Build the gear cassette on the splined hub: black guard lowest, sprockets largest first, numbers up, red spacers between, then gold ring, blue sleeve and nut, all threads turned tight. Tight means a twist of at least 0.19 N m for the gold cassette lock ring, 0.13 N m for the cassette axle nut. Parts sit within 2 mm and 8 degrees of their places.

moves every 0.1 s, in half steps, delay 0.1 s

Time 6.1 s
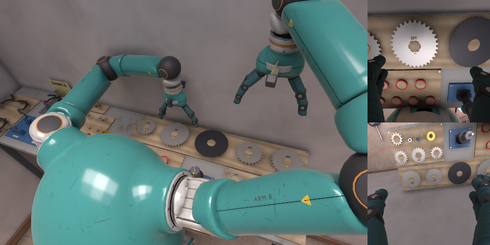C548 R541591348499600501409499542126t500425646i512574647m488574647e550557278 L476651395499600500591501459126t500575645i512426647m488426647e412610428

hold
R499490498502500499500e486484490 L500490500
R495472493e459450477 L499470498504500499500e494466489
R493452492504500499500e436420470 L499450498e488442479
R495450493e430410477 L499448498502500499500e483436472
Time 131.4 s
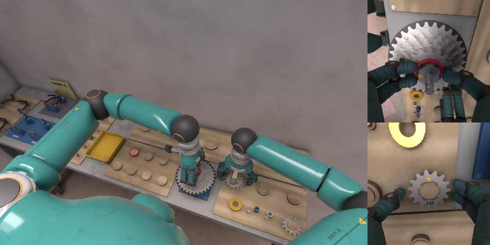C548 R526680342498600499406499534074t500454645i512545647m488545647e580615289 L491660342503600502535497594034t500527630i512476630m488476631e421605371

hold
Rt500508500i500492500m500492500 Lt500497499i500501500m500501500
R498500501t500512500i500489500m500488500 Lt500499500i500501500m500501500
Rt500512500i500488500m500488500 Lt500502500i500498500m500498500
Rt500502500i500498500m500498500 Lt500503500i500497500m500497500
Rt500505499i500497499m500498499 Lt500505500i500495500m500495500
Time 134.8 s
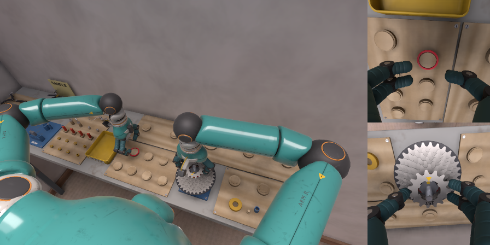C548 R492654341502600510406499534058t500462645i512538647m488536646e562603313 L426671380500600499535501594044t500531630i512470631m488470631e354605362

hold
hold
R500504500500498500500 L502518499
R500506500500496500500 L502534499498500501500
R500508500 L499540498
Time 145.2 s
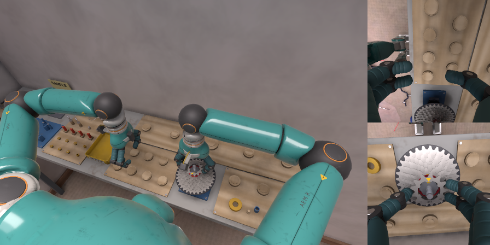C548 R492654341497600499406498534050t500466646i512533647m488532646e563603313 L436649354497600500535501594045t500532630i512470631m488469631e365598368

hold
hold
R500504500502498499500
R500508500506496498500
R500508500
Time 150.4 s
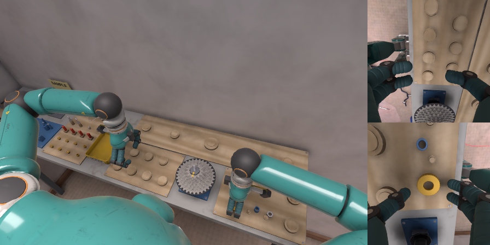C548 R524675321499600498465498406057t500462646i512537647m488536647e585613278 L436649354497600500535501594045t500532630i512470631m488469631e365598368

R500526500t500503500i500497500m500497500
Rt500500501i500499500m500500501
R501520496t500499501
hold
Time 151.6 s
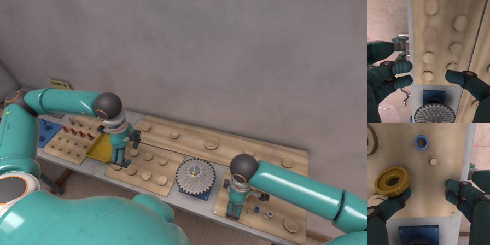C548 R524680321499600499466499406053t500463646i512533646m488535647e585615278 L436649354497600500535501594045t500532630i512470631m488469631e365598368

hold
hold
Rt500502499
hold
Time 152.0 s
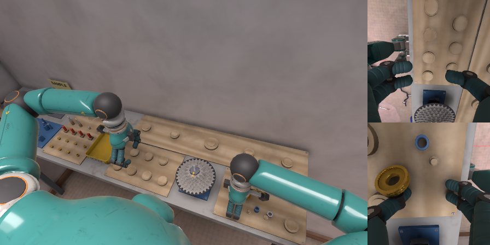C548 R524680321499600499466499406053t500464646i512533646m488535647e585615278 L436649354497600500535501594045t500532630i512470631m488469631e365598368

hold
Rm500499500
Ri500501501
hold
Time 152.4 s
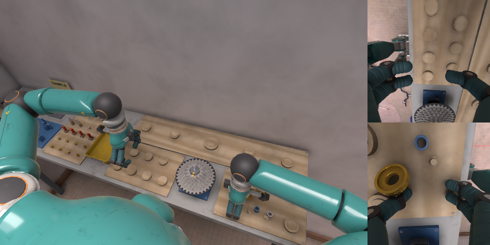C548 R524680321499600499465498406051t500465645i512533646m488534647e585615278 L436649354497600500535501594045t500532630i512470631m488469631e365598368

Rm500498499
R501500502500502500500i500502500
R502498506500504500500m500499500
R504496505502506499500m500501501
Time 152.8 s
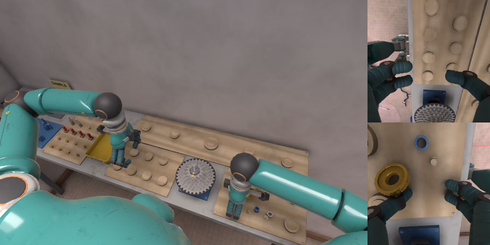C548 R524680321499600498464498407050t500466645i512534646m488533646e585615278 L436649354497600500535501594045t500532630i512470631m488469631e365598368

R503494503502510499500
R503492501500514500500t500499500i500499500m500501500
R503494501500516500500i500499500
R503494501500516500500
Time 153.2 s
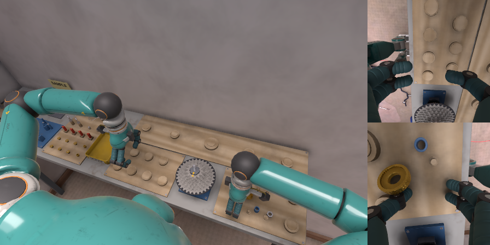C548 R525679322499600499457499410052t500465645i512534646m488534647e585615278 L436649354497600500535501594045t500532630i512470631m488469631e365598368

R504496501500516500500
R504496501500516500500
R504496501498514501500
R503498501498510501500
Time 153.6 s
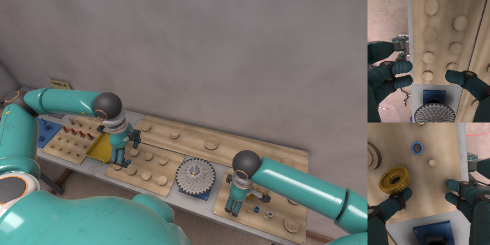C548 R526678322500600499446499416052t500465645i512534646m488534646e585614277 L436649354497600500535501594045t500532630i512470631m488469631e365598368

hold
hold
R502498499500502500500
R506496498500506500500
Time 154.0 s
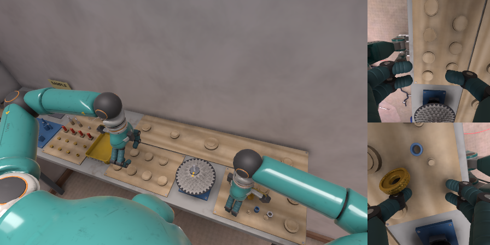C548 R526678322499600498443498418052t500465645i512534646m488534646e585614277 L436649354497600500535501594045t500532630i512470631m488469631e365598368

R508494499500510500500
R510496498500510500500
R513496500500508500500
R513496500500508500500
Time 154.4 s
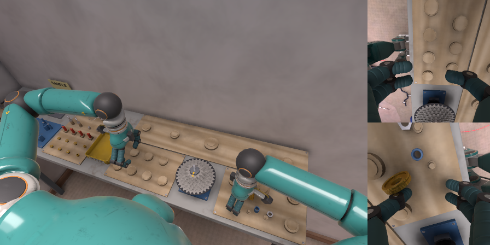C548 R528677322499600499438498422052t500465645i512534646m488534646e586613275 L436649354497600500535501594045t500532630i512470631m488469631e365598368

R513498500500508500500
R512498498500506500500
R512494498
R512492498
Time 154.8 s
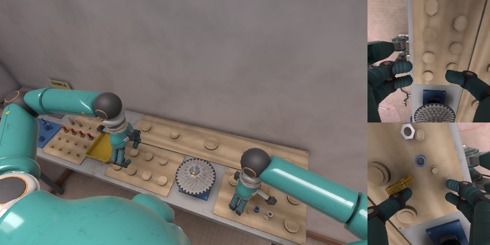C548 R531676322499600499434499425052t500465645i512534646m488534646e587612273 L436649354497600500535501594045t500532630i512470631m488469631e365598368

R514494497
R513494495
R511494494
R509496495
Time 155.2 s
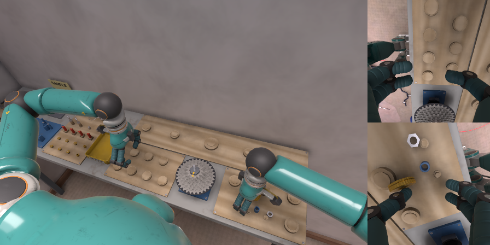C548 R533674321499600499434499425052t500465645i512534646m488534646e588609270 L436649354497600500535501594045t500532630i512470631m488469631e365598368

R506498498
hold
hold
hold
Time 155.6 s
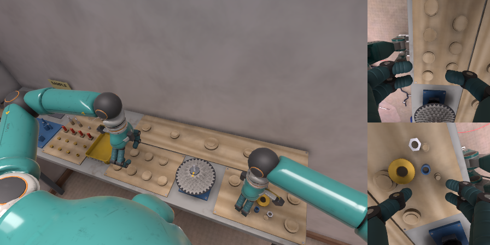C548 R534674320499600499434498425052t500465645i512534646m488534646e588608269 L436649354497600500535501594045t500532630i512470631m488469631e365598368

R500500500
hold
R508498499503520503500
R520494501509554507500
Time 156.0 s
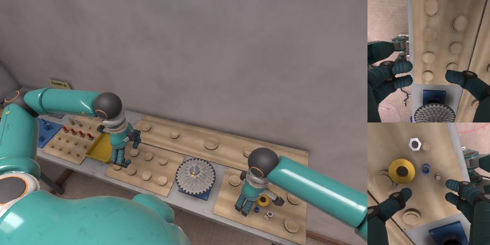C548 R534674320499600499433499426052t500465645i512534646m488534646e588608269 L436649354497600500535501594045t500532630i512470631m488469631e365598368

R528492500512574510500
R530492500514578510500
R528492500515578507500
R525492499517578505500
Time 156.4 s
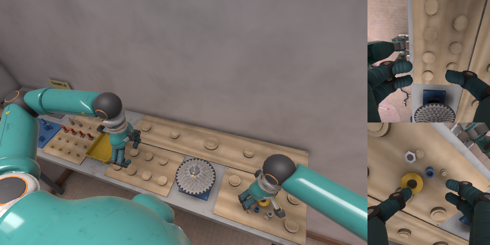C548 R540672321496599511404499472052t500465645i512534646m488534646e590604258 L437649354497600500535501594045t500532630i512470631m488469631e365598368

R525494499516578503500
R523494500515578499500
R517496500510558498500
R506498500506526500500
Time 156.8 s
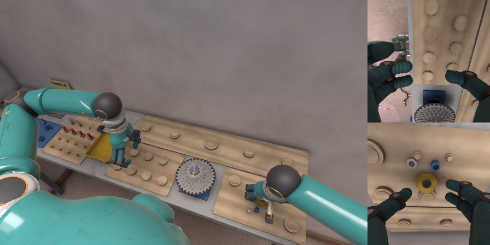C548 R546671321506597523404499529052t500465645i512534646m488534646e590601251 L436649354497600500535501594045t500532630i512470631m488469631e365598368

hold
R500500500
hold
R501510502498500501500
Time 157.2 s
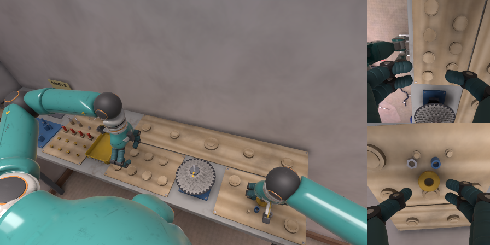C548 R546671321507597524406498534052t500465645i512534646m488534646e590601251 L436649354497600500535501594045t500532630i512470631m488469631e365598368

R502526506496500501500
R502534506
R503530508
R502524506
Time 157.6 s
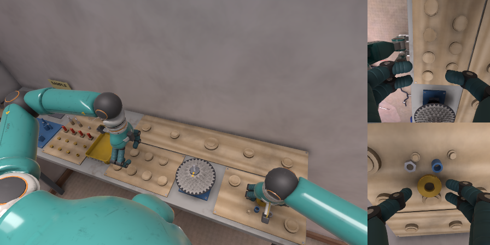C548 R546676322506597523406498534052t500465645i512534646m488534646e590605252 L436649354497600500535501594045t500532630i512470631m488469631e365598368

R501518504
R501512502
hold
hold
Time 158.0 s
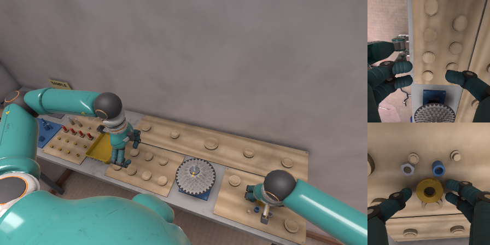C548 R547679323506597523406498534052t500465645i512534646m488534646e590608253 L436649354497600500535501594045t500532630i512470631m488469631e365598368

Rm500499500
Rt500509500i500491500m500491500
Rt500512500i500488500m500488500
Rt500502500i500499500m500499500
Rt500503499i500498499m500498499
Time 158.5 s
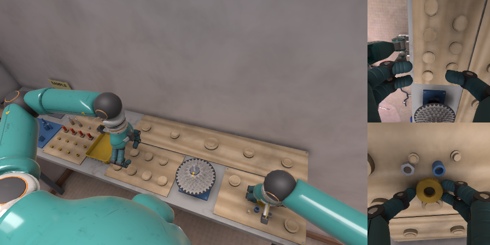C548 R547679323506597523406498534038t500472645i512527647m488527647e590608253 L436649354497600500535501594045t500532630i512470631m488469631e365598368

Rt500506498i500496498m500495498
Rt500508499i500493499m500493499
hold
hold
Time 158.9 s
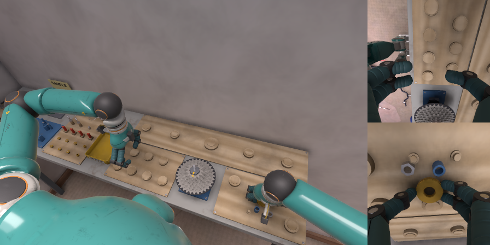C548 R547679323506597523406498534037t500473645i512526646m488527646e590608253 L436649354497600500535501594045t500532630i512470631m488469631e365598368

Rt500507498m500494499
hold
R500498500
R500492500
R500480500
R498468501
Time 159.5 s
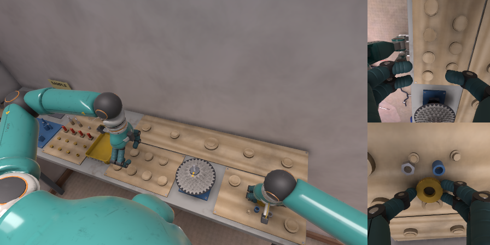C548 R547679323506597523406498534037t500473645i512526646m488526646e590607253 L436649354497600500535501594045t500532630i512470631m488469631e365598368

R483460506498474501500
R466452512494434500500
R453450517491410499500
R446452520491404499500e494492553
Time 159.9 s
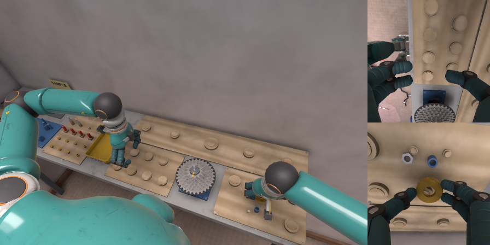C548 R543670324501598521401499512037t500473645i512526646m488526646e590603254 L436649354497600500535501594045t500532630i512470631m488469631e365598368

R442456521490404497500
R442456521492404495500
R441458519493404492500
R443458519495402491500
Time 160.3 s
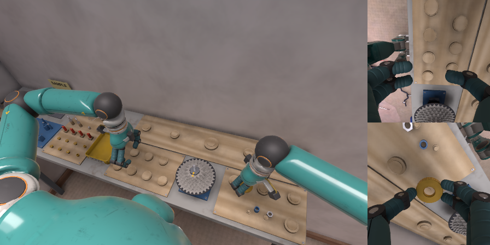C548 R530660328491599510419498442037t500473645i512526646m488526646e588603269 L436649354497600500535501594045t500532630i512470631m488469631e365598368

R441456519495402491500
R440456518496404489500
R439458518500404489500
R437462519503404490500
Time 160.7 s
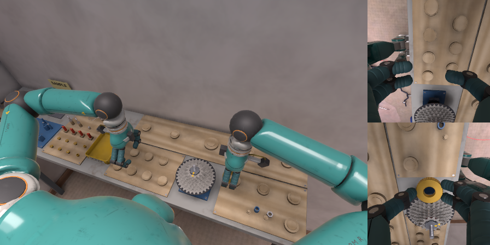C548 R518650332494600499480498402037t500473645i512526646m488526646e581603289 L436649354497600500535501594045t500532630i512470631m488469631e365598368

R435472520504404492500e448480574
R431482521502404495500e448464566
R432492523501404497500e447476558
R430502524502404499500e445500554
